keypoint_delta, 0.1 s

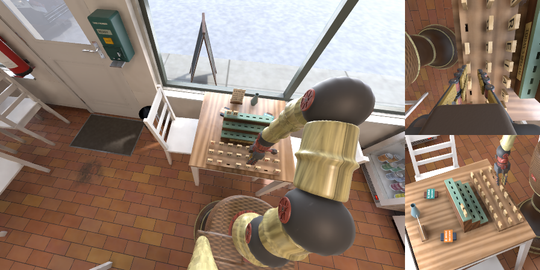R 305 898 342, -1 100 -1, 17 1 99, 26. Base. Camera 1757, 0 86 51, 100 0 0

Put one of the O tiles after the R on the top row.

R502523487502501499502501499 B500500500
